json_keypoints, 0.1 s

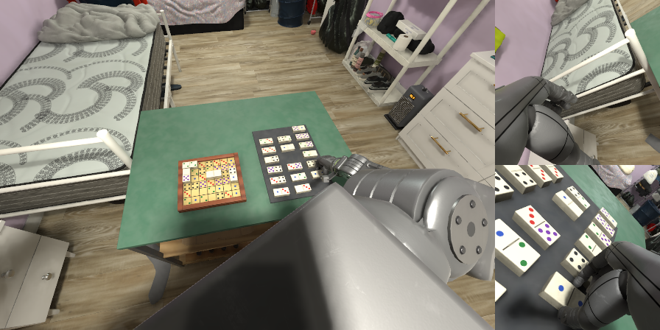R 271 -505 750, 0 0 -100, 93 -37 0, 16, tips 12 20 104, 12 60 105, 5 36 62, -9 34 55, -18 32 50. L 433 364 1135, 0 0 -100, -100 0 0, 81, tips 13 10 103, 18 -89 104, 3 -90 105, -11 -90 102, -24 -88 86. Base. Head -35 57. Camera 109 -40 1416, 45 -31 -84, -57 -82 0
{"right": {"points": [271.1, -504.9, 869.9, 254.2, -498.8, 749.9, 287.6, -512.1, 749.9], "thumb": [12.3, 19.6, 104.4], "index": [12.1, 59.9, 105.1], "middle": [5.4, 36.2, 62.4], "ring": [-8.7, 34.2, 55.4], "little": [-18.2, 32.3, 49.7]}, "left": {"points": [433.5, 363.9, 1254.8, 383.0, 363.8, 1134.9, 483.6, 363.8, 1134.7], "thumb": [12.7, 10.4, 103.3], "index": [17.7, -89.1, 104.2], "middle": [3.4, -89.5, 105.2], "ring": [-10.5, -90.1, 102.1], "little": [-23.7, -87.9, 85.7]}, "base": [0.0, 0.0, 0.000], "head": [-0.605, 0.993]}

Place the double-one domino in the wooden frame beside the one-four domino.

{"right": {"points": [271.1, -504.9, 866.6, 255.5, -499.9, 746.6, 286.2, -512.2, 746.7], "thumb": [13.3, 20.8, 104.5], "index": [13.1, 58.6, 105.2], "middle": [5.3, 36.3, 62.6], "ring": [-8.7, 34.3, 55.5], "little": [-17.9, 32.5, 49.3]}, "left": {"points": [433.5, 364.4, 1254.7, 383.0, 364.1, 1134.8, 483.6, 364.1, 1134.6]}, "base": [0.0, 0.1, 0.000]}
